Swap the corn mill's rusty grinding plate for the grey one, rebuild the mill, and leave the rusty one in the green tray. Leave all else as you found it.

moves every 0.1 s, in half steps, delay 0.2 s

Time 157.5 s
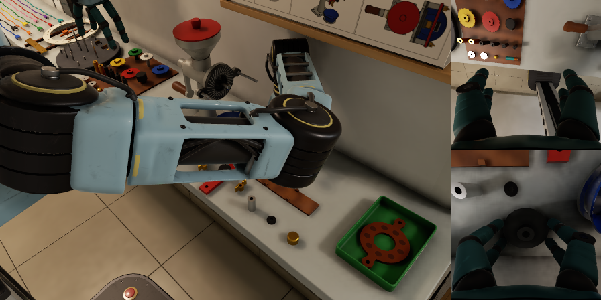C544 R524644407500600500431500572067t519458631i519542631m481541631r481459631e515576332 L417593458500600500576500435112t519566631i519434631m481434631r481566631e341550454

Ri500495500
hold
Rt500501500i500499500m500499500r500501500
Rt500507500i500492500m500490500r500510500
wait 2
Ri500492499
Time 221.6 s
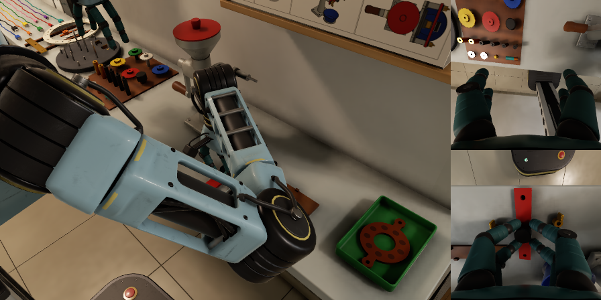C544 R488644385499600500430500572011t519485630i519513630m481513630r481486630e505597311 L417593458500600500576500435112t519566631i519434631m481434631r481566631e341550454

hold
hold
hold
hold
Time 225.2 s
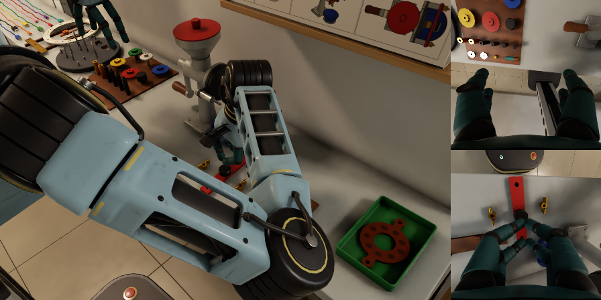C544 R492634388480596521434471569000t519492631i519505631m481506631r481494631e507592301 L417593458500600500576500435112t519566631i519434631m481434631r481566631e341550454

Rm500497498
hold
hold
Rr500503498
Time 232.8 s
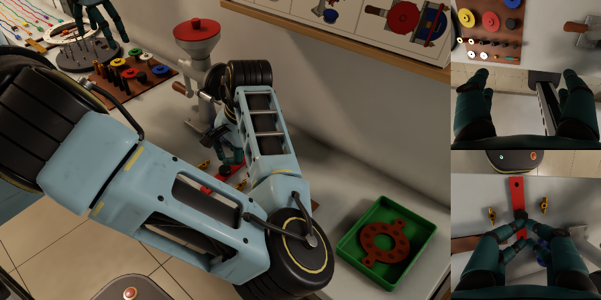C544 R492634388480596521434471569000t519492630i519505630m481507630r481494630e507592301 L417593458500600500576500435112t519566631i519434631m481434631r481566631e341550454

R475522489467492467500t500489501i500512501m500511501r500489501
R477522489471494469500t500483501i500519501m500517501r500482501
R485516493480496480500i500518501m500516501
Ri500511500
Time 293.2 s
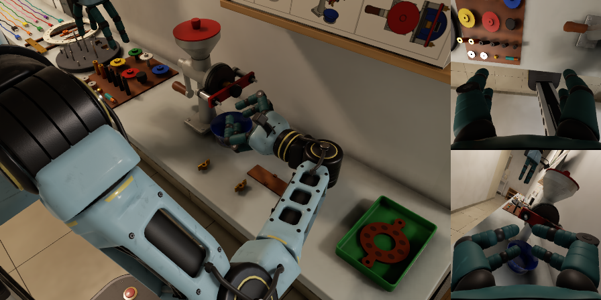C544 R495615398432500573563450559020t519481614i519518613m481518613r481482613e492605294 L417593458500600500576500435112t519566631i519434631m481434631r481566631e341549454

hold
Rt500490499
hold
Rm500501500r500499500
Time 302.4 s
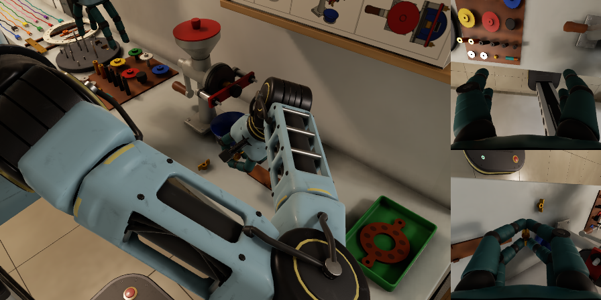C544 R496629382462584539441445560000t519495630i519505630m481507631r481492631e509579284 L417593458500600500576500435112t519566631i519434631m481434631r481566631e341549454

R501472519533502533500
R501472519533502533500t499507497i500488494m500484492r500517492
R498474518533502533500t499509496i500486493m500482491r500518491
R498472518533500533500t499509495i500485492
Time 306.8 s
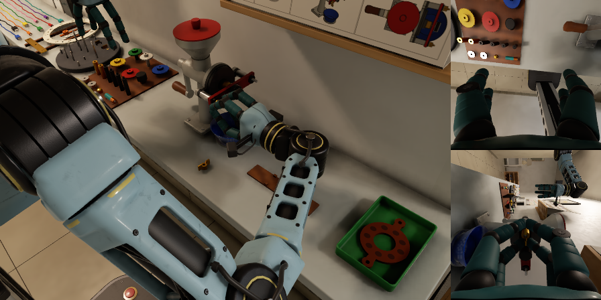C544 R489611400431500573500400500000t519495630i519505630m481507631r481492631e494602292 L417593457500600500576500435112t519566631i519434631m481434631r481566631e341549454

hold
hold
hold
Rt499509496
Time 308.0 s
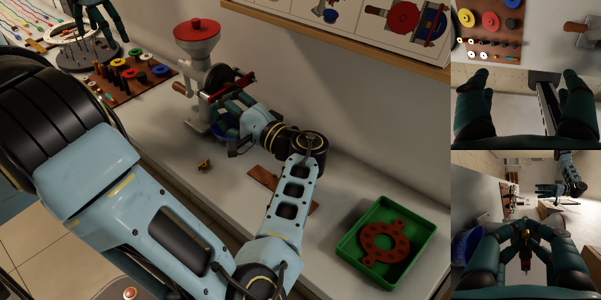C544 R489611400431500573500400500000t519495630i519506630m481507631r481492631e494602291 L417593458500600500576500435112t519566631i519434631m481434631r481566631e341549454

Rt499508497i500488494m500484492r500516492
Rt499500499i500497498m500494496r500506496
Rt500491501i500508501m500505499r500495499
Rt500487501i500513502m500509500r500491500
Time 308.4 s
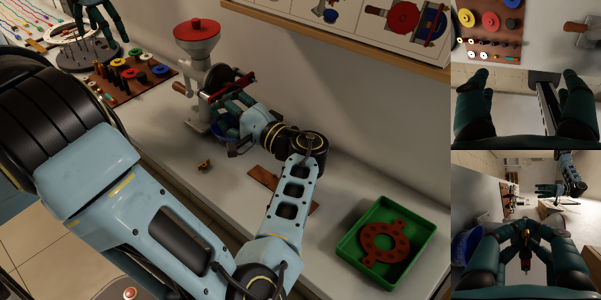C544 R489611400431500573500400500000t519495630i519506630m481507631r481492631e494602291 L417593458500600500576500435112t519566631i519434631m481434631r481566631e341549454

Rt500487502i500514502m500510501r500491501
R499498498t500494501i500508501
Ri500503500m500503500r500497500
Rt500501500r500499500
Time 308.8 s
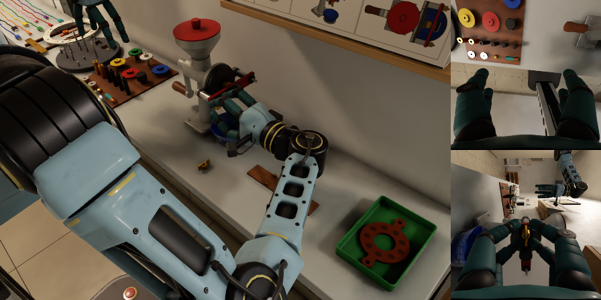C544 R489611401431500573500400500015t519484631i519515631m481514631r481486631e494602292 L417593458500600500576500435112t519566631i519434631m481434631r481566631e341549454

Ri500499500
Rt500501500
Rt500501500i500499500
hold
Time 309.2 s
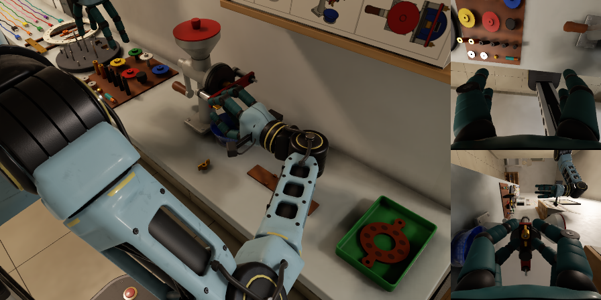C544 R489611400431500573500400500019t519482631i519518631m481517631r481483631e494602292 L417593458500600500576500435112t519566631i519434631m481434631r481566631e341549454

hold
hold
hold
hold
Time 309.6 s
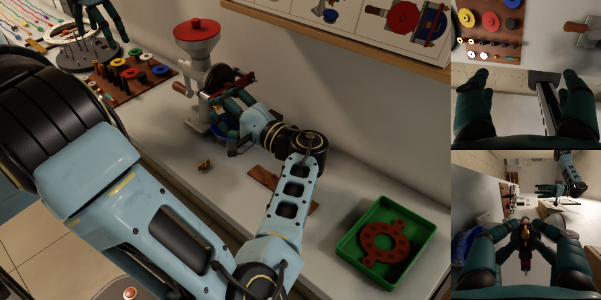C544 R489611400431500573500400500018t519483631i519517631m481517631r481483631e494602291 L417593458500600500576500435112t519566631i519434631m481434631r481566631e341549454

hold
hold
hold
hold
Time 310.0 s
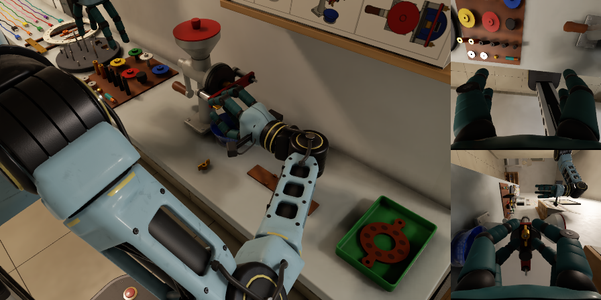C544 R489611400431500573500400500018t519483631i519517631m481517631r481483631e494602291 L417593458500600500576500435112t519566631i519434631m481434631r481566631e341549454

hold
R509500489
R516500478499500498500
R521504468490500490500
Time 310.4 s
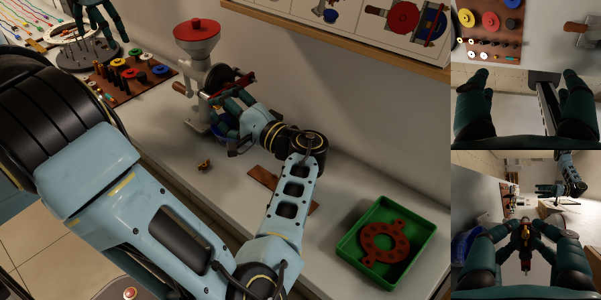C544 R489611400431500573500400500018t519483631i519517631m481517631r481483631e494602291 L417593458500600500576500435112t519566631i519434631m481434631r481566631e341549454

R516510461479500481500
R504518460468500469500
R490526463460500462500
R479530471457500457500
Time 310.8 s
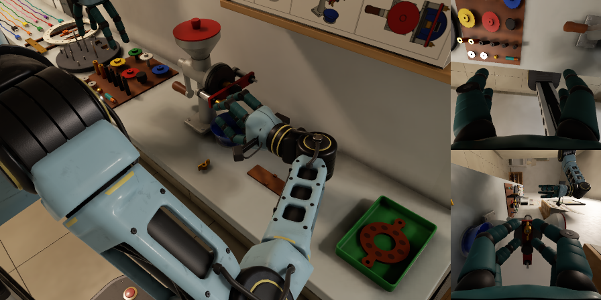C544 R492612396431507572495400505018t519483631i519517631m481517631r481483631e496598287 L417593458500600500576500435112t519566631i519434631m481434631r481566631e341549454

R472532475456500456500
R469532481456500456500
R467532485456500456500e530460508
R467530489456500456500
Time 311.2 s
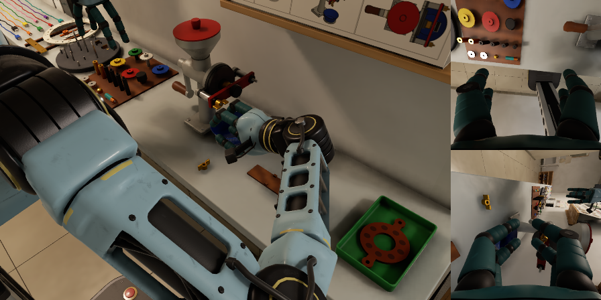C544 R490617391436537568475407527018t519483631i519517631m481517631r481483631e503586281 L417593458500600500576500435112t519566631i519434631m481434631r481566631e341549454

R466530495454500457500
R467528502454500457500
R466530507454500457500
R468530513454500457500
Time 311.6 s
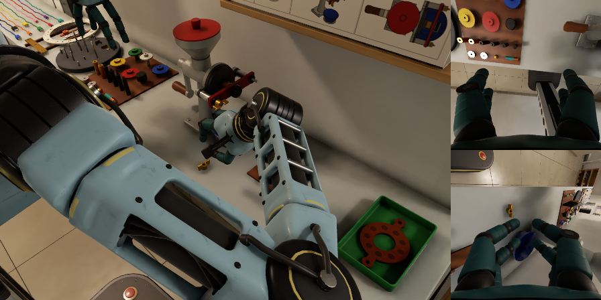C544 R485624388451569553452428549018t519483631i519517631m481517631r481483631e508581284 L417593458500600500576500435112t519566631i519434631m481434631r481566631e341549454

R467532516454500457500
R470534519452502458500
R471536518454502459500
R477536516461500464500
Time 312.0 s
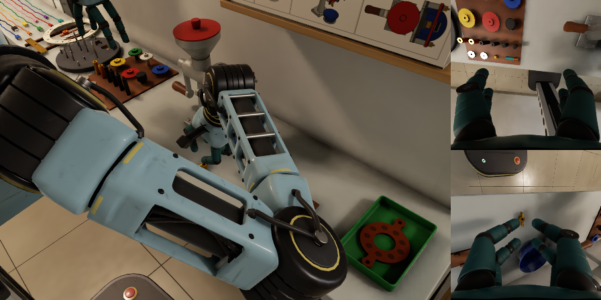C544 R479631389475593527435463567018t519483631i519517631m481517631r481483631e509589300 L417593458500600500576500435112t519566631i519434631m481434631r481566631e341549454

R483534510470498472500
R491522504483498483500
hold
hold
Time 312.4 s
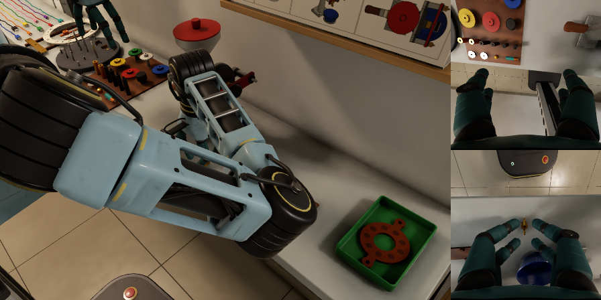C544 R475638392496600504431495572018t519483631i519517631m481517631r481483631e506595320 L417593458500600500576500435112t519566631i519434631m481434631r481566631e341549454

hold
hold
R500512497
R502522496
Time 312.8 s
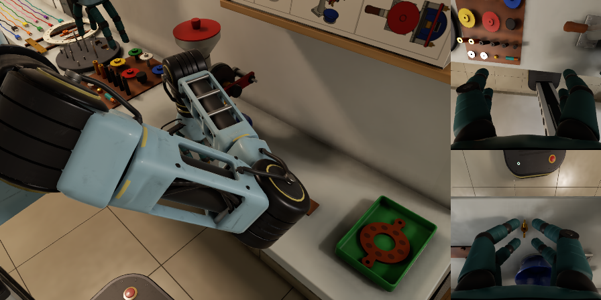C544 R475639392500600500431500572018t519483631i519517631m481517631r481483631e505595323 L417593458500600500576500435112t519566631i519434631m481434631r481566631e341549454

R501530494
R501528494
R499518496500500500500
R500508497
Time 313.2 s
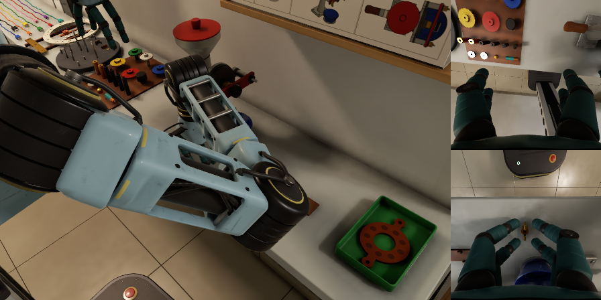C544 R475642392500600500431500572018t519483631i519517631m481517631r481483631e505596322 L417593458500600500576500435112t519566631i519434631m481434631r481566631e341549454

hold
Rt500505500i500495500m500496500r500505500
hold
Rt500505500i500495500m500496500r500505500
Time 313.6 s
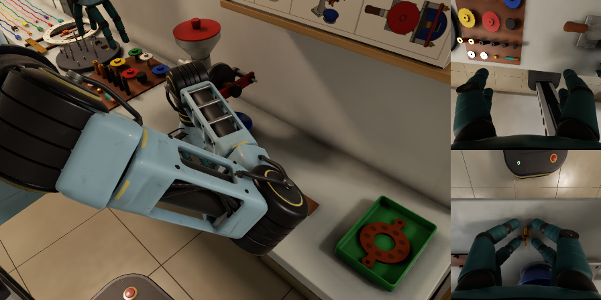C544 R475645392500600500431500572018t519483631i519517631m481517631r481483631e504596321 L417593458500600500576500435112t519566631i519434631m481434631r481566631e341549454

Rt500505500i500495500m500496500r500505500
Rt500505500i500495500m500496500r500505500
Rt500505500i500495500m500496500r500505500
Rt500505500i500495500m500495500r500505500
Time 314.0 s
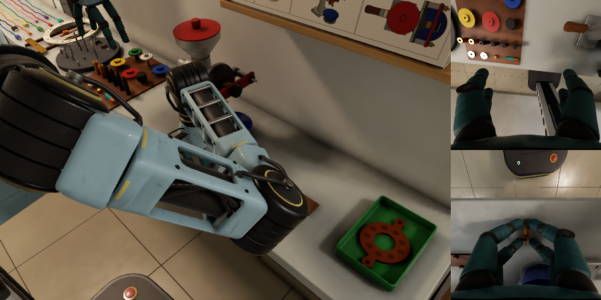C544 R475645392500600500431500572008t519488631i519512631m481513631r481488631e504596321 L417593458500600500576500435112t519566631i519434631m481434631r481566631e341549454

Ri500495500r500505500
Rt500502499i500497499m500498499r500503499
Rt500505497i500492496m500492496r500509496
Rt500508495i500487493m500486493r500514492
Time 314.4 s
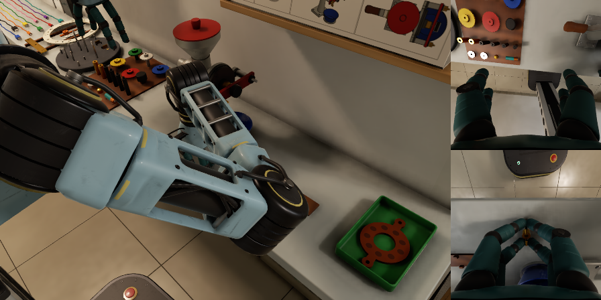C544 R475645392500600500431500572000t519494632i519507632m481510631r481492632e504596321 L417593458500600500576500435112t519566631i519434631m481434631r481566631e341549454

Rt500509495i500486492m500484492r500516491
Ri500486492
hold
Rt499506497i500490495m500489495r500511495
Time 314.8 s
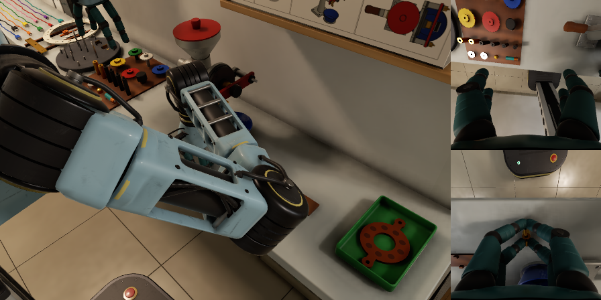C544 R475645392500600500431500572000t519496630i519505630m481509631r481494631e504596321 L417593458500600500576500435112t519566631i519434631m481434631r481566631e341549454

hold
hold
R500492497t500507497
R500484497501500502500
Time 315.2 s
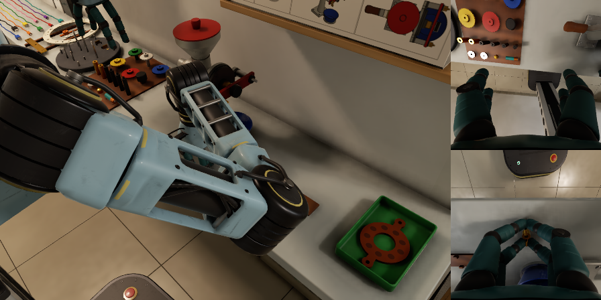C544 R475645392500600500431500572000t519495630i519506631m481509631r481494631e504596321 L417593458500600500576500435112t519566631i519434631m481434631r481566631e341549454

R506478495507500507500
R511476492517500513500
R521476488525500521500
R529478486531500527500
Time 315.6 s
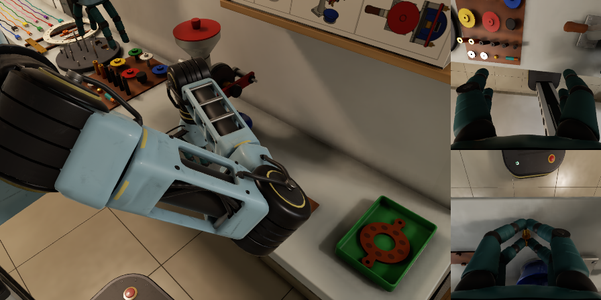C544 R476642392497600502431496572000t519495630i519506631m481509631r481494631e505596320 L417593458500600500576500435112t519566631i519434631m481434631r481566631e341549454

R538482488534500530500t500508496i500487493m500487493r500513493
R540484491534502530500t500509495i500485492m500485492r500515492
R544484496534502530500t500510495i500484491m500484492r500516491
R546482502534502530500
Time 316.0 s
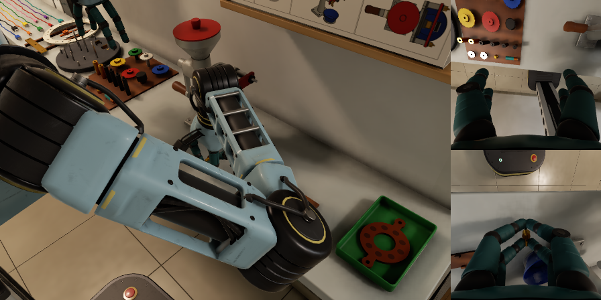C544 R481639390481596520433472569000t519495630i519506630m481509630r481494631e508592307 L417593458500600500576500435112t519566631i519434631m481434631r481566631e341549454

R549480507534500530500
R551478513535500531500
R552476517535500531500m500484492
R554472523535502531500
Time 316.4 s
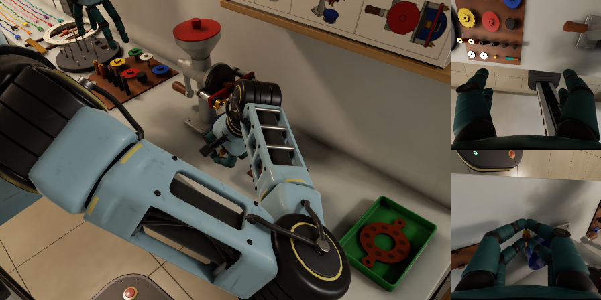C544 R488635391464585539441447561000t519495630i519506630m481509630r481494631e509587294 L417593458500600500576500435112t519566631i519434631m481434631r481566631e341549454

R551470527532502531500
R552468531533500533500t499509496i500487493m500486493r500513493
R549466534533500533500i500485492m500485492r500515492
R549464537533500533500t499510495i500484491m500484492r500516491
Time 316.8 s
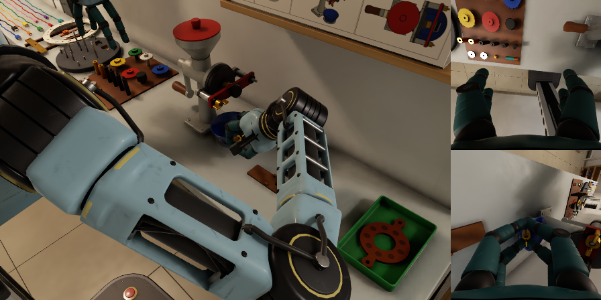C544 R497630396450567554454426549000t519495630i519506630m481509630r481494631e508586291 L417593458500600500576500435112t519566631i519434631m481434631r481566631e341549454

R545462539532500531500t500510495
R542460541532500531500
R539458541534500530500i500484492
R535460539534500530500
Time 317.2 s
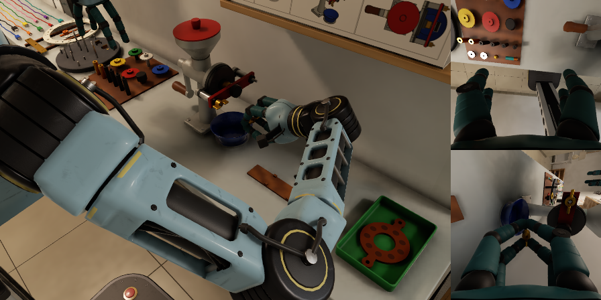C544 R506623403438543565471410532000t519495630i519506630m481508630r481494630e506592297 L417593458500600500576500435112t519566631i519434631m481434631r481566631e341549454

R531460539534502530500
R524464540534502530500
R511470536529502526500
R499480530521500519500
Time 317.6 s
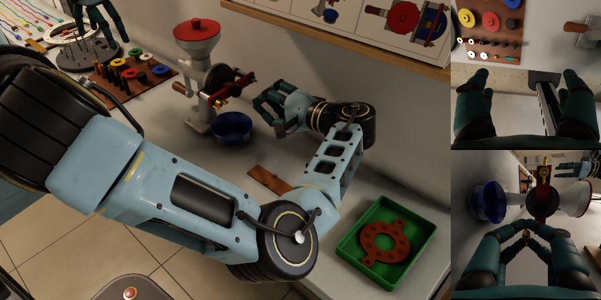C544 R512615411432517571489401513000t519495630i519506630m481508630r481494630e505596308 L417593458500600500576500435112t519566631i519434631m481434631r481566631e341549454

R494488519513500511500t500509496i500487493m500486494r500513493
Rt500507497i500489495m500489495r500511495
R497498500501502502500
hold
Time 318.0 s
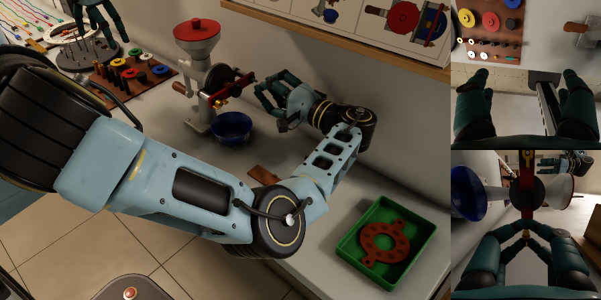C544 R513612416431500572500400500000t519495630i519506630m481509630r481494630e503598317 L417593458500600500576500435112t519566631i519434631m481434631r481566631e341549454

hold
R497498500
R494496502
R491494504
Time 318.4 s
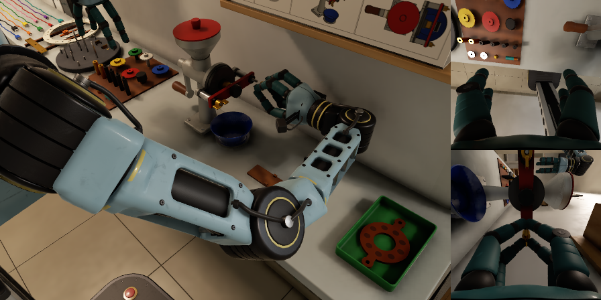C544 R513612416431500573501400500000t519495630i519506631m481509630r481493631e502599317 L417593458500600500576500435112t519566631i519434631m481434631r481566631e341549454

R491496504502500499500
R491498504
R491498504
R492498506
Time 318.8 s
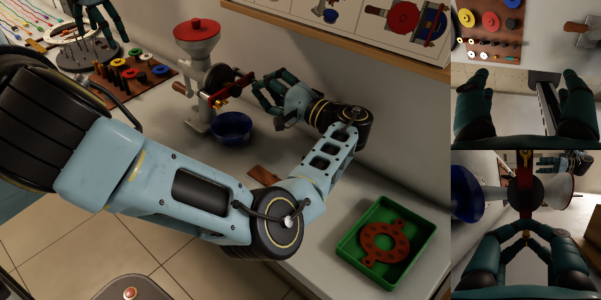C544 R512611417431500573500400500000t519495630i519506631m481509630r481493631e502599317 L417593458500600500576500435112t519566631i519434631m481434631r481566631e341549454

R492498506
R492498506
R492498506
R492498506
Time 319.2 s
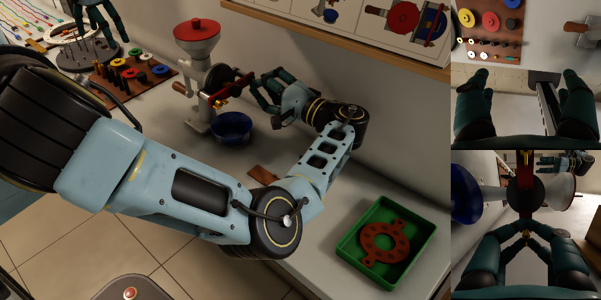C544 R511611418431500573500400500000t519495630i519506631m481509630r481493631e502599318 L417593458500600500576500435112t519566631i519434631m481434631r481566631e341549454

R492498503
R494498502
R494500502
hold
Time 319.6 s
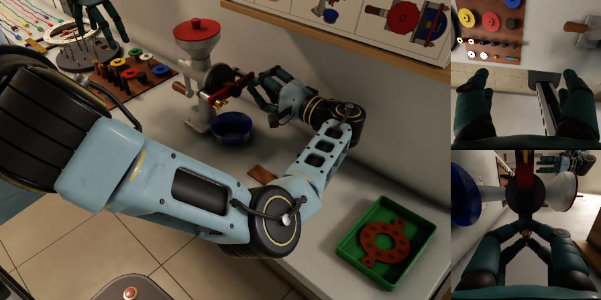C544 R509611419431500573500400500000t519495630i519506631m481509630r481493631e502600318 L417593458500600500576500435112t519566631i519434631m481434631r481566631e341549454

R495500504
hold
R496498501m500488495r500512494
R494498502t499508496i500487493m500486494r500514493
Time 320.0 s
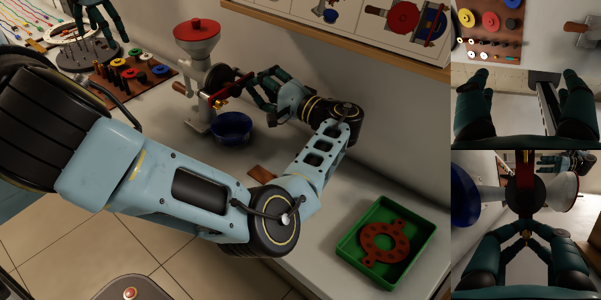C544 R509611420431500573500400500000t519495630i519506631m481509630r481493631e501600319 L417593458500600500576500435112t519566631i519434631m481434631r481566631e341549454

Rt499510496i500485492m500485493r500515492
Rt499510495i500484491m500484492r500516491
R497498500t500510495
hold
Rr500516492
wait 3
Rt500509495i500485492m500485492r500515492
Rt500502498i500493496m500492496r500507496
Rt500493501i500505500m500503500r500495500
R497500500t499489501i500510501m500508501r500490501
Rt499489502i500512502m500509501r500489501
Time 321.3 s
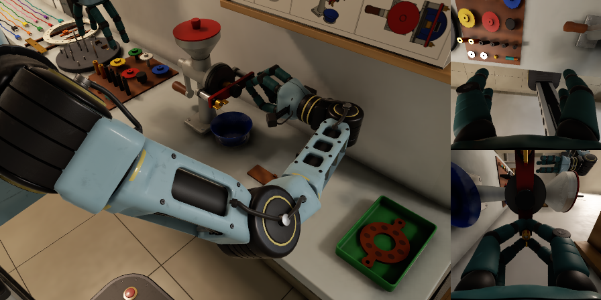C544 R509611420432500573500400500000t519495630i519506630m481509630r481493630e501600318 L417593458500600500576500435112t519566631i519434631m481434631r481566631e341549454

Rr500492501
Rt500497500i500504500m500503500r500497500
Ri500501500
hold
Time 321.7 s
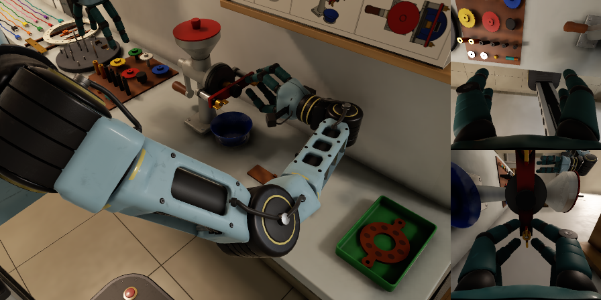C544 R508611420431500573500400500016t518484631i519516631m481517631r481483631e501600319 L417593458500600500576500435112t519566631i519434631m481434631r481566631e341549454

hold
R509498486
R520498476
R528498467
R528498467
R518498477
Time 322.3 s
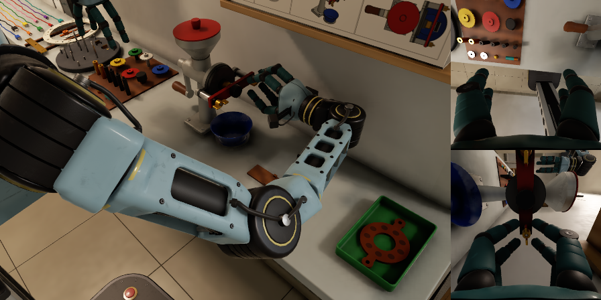C544 R509611419432500573500400500018t518483631i519517631m481517631r481483631e502599318 L417593458500600500576500435112t519566631i519434631m481434631r481566631e341549454

hold
hold
hold
hold
